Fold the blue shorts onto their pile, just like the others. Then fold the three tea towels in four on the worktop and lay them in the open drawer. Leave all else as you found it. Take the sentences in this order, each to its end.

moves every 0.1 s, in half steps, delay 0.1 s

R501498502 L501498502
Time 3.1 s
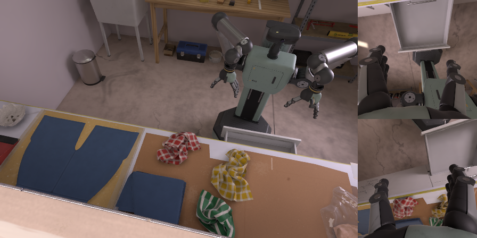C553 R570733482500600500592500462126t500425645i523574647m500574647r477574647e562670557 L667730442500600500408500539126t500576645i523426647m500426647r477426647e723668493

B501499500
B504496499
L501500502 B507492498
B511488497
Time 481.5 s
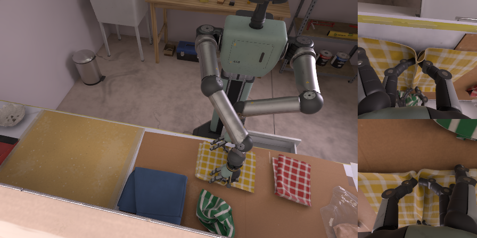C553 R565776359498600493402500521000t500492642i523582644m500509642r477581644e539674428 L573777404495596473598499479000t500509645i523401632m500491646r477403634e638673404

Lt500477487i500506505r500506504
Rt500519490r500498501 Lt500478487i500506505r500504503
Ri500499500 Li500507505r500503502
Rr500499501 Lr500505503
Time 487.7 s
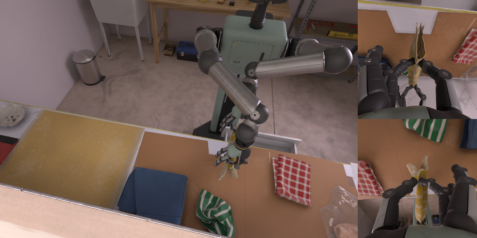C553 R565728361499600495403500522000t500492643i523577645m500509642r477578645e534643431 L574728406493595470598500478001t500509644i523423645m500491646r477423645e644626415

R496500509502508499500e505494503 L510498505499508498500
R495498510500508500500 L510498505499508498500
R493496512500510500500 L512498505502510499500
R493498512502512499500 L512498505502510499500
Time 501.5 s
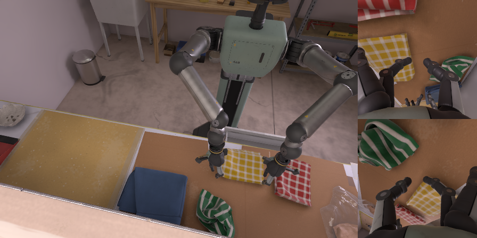C553 R545751359507596473459528587024t500478645i523602629m500520647r477603629e504649437 L603747352486598490461485409025t500522645i523398629m500480647r477397629e666647407

R475500493490480509500 L495482497490508501500
R475500493492480509500 L496484499492506502500
R474502491492480509500e486516502 L496486499492506502500
R472504491492480509500e482520503 L496486499490508501500
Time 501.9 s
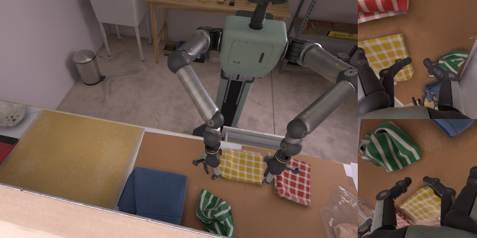C553 R540751357505595468446529579024t500478645i523602629m500520647r477603629e502648438 L602745351484598485457479412025t500522645i523398629m500480647r477397629e667645407

R473504493492482507500e483514505 L494488500492508500500
R477504494492484507500e487512504 L494492500494506500500
R480504495493488506500e487516504 L496494499494504502500
R484504496495490504500e492516500 L498494501494504502500
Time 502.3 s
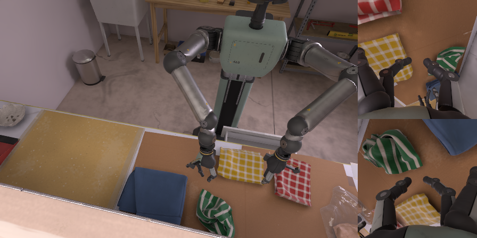C553 R535752354504593463434530569024t500478645i523602629m500520647r477603629e497651440 L601742350483596480453474416025t500522645i523398629m500480647r477397629e668644408

R489502497497492503500e494510502
R491500498497494503500 L501496502498502501500
hold
hold
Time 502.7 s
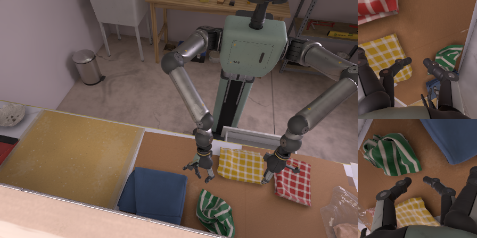C553 R532753353504592461429531563024t500478645i523602629m500520647r477603629e495652441 L600742349481596478451471418025t500522645i523398629m500480647r477397629e669643408

hold
hold
R503498503 L503498503 B500499500
R507498502 L505498503 B501498500
R509498502 L507498502 B501496500
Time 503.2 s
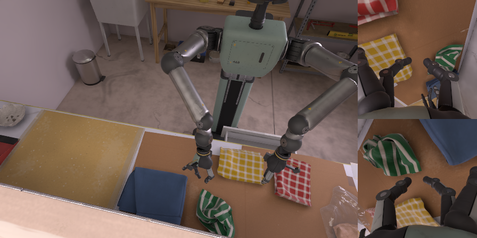C553 R532753353504592461429531563024t500478645i523602629m500520647r477603629e495652441 L600742349481596478451471418025t500522645i523398629m500480647r477397629e670643408

R509500502 L509498502 B501495500
R511500503 L511498503 B501494500
R514498504 L514498504 B502493500
R518498503 L518498503 B502492500
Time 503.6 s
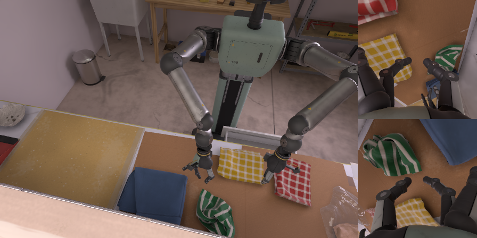C553 R532753353504592461429530563024t500478645i523602629m500520647r477603629e494652440 L600742349481596478451471418025t500522645i523398629m500480647r477397629e669643409

R519498501 L520498503 B502491500
R521498500 L521498502 B502490500
R523498501 L523498501 B502489500
R524498503 L525498501 B502488499
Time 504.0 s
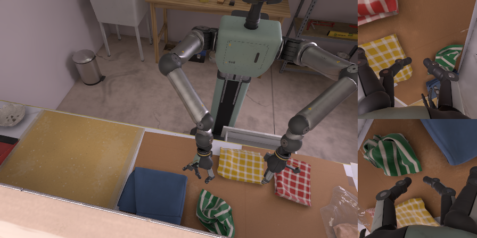C553 R532753353504592461429530563024t500478645i523602629m500520647r477603629e493653438 L601742349481596478451471418025t500522645i523398629m500480647r477397629e669643409

R526498503 L526498503 B503487499
R526498503 L526498503 B503487500
R528498502 L528498502 B503486500
R530498502 L532498503 B503485500
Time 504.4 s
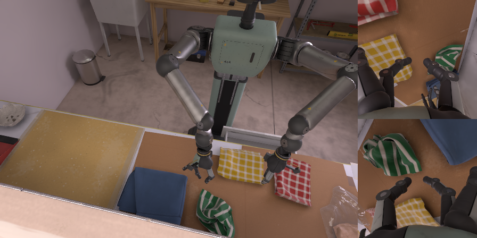C553 R532753353504592461429530564024t500478645i523602629m500520647r477603629e490653437 L600742349481596478451471418025t500522645i523398629m500480647r477397629e668643411

R532496501500498500500 L532498503 B503485500
R534498501 L532498503 B503484500
R532498501 L532498503 B503484499
R534498503 L534498503 B504484499
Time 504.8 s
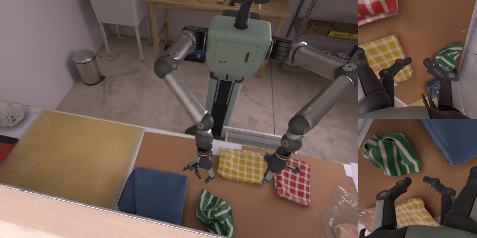C553 R532753353504592461428530563024t500478645i523602629m500520647r477603629e488653435 L601742349481596477451471418025t500522645i523398629m500480647r477397629e666644413

R532498503 L532498501 B504484500
R534498503 L534498501 B503484500
R534498501 L534498503 B503484500
R532498503 L533496505 B503484500
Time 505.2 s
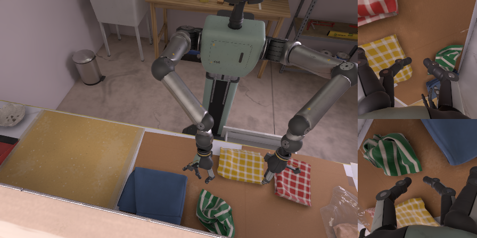C553 R532753353504592461429530563024t500478645i523602629m500520647r477603629e485654433 L601742349481596477451471418025t500522645i523398629m500480647r477397629e664644416

R532498503 L532498503 B504483500
R532498503 L530500504 B503484499
R530498502 L530498502 B503484499
R530498502 L530498502 B503485500
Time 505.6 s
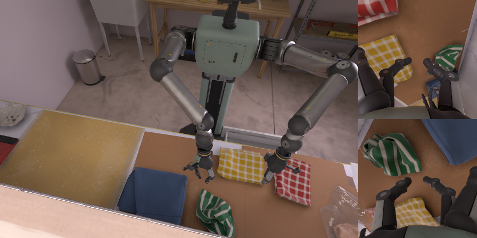C553 R532753353504592461429530563024t500478645i523602629m500520647r477603629e483655432 L601742349481596478451471418025t500522645i523398629m500480647r477397629e662645418

R530496502 L530496504e510498507 B504485500
R528498502 L528496502e508496506 B503486500
R526498503 L528498502 B503487500
R523498501 L523498501 B502488500
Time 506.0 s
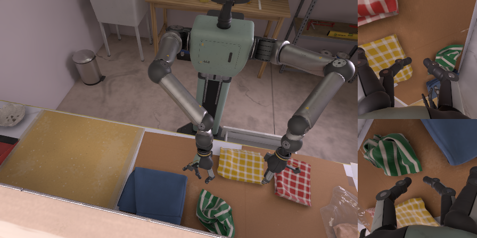C553 R532753353504592461429530563024t500478645i523602629m500520647r477603629e482655431 L601742349481596478451471418025t500522645i523398629m500480647r477397629e659644420

R523498501 L524498503 B502488499
R522498504 L521498502 B502489500
R518498503 L518496503 B502491500
R517500501 L518498503 B502491500
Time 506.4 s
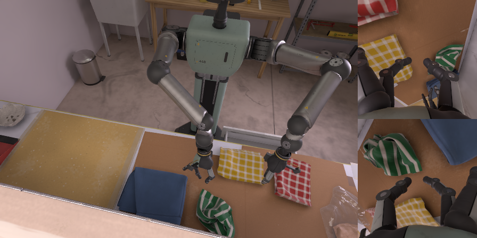C553 R532753353504592461429530563024t500478645i523602629m500520647r477603629e481656430 L601742349481596477450471418025t500522645i523398629m500480647r477397629e657645422

R515500502 L515498502 B502492500
R511498503 L511498503 B502493500
R509498504 L509498504 B501495500
R507498504 L507498504 B501496500
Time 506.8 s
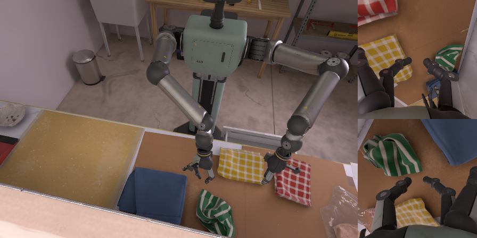C553 R532753353504592461429530563024t500478645i523602629m500520647r477603629e480657429 L601742349481596478450471418025t500522645i523398629m500480647r477397629e655645424

R505496503 L505498503 B501497500
R502496501 L503498503 B500498500
R501498502 L501498502
hold
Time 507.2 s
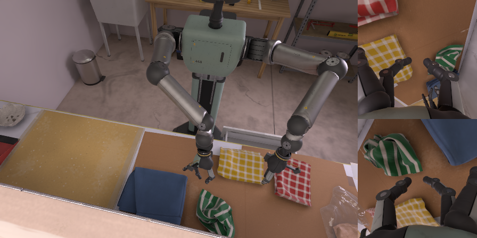C553 R532753353504592461429530563024t500478645i523602629m500520647r477603629e480657429 L601742349481596478451471418025t500522645i523398629m500480647r477397629e655645424

hold
hold
hold
R495496506499502498500t500497500m500503500 L494498502499502498500t500503500m500497500
R494494508501504496500 L492498502499504498500t500505500m500494500e493510492
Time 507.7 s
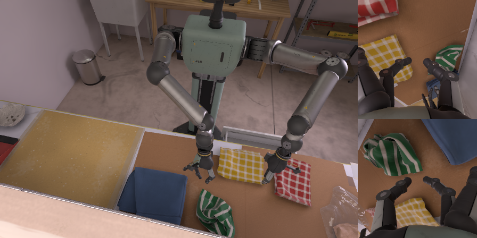C553 R533753353504592461429530563024t500478645i523602629m500520647r477603629e480657429 L601742349481596478450471418025t500522645i523398629m500480647r477397629e655645424

R492492509500508494500 L490498501498508499500t500505500e495514491
R491492511500510494500 L489498499498510499500e493514490
R489490514500510492500 L487498498497510497500e486508487
R487488514501512489500 L483500499496512495500e483508486
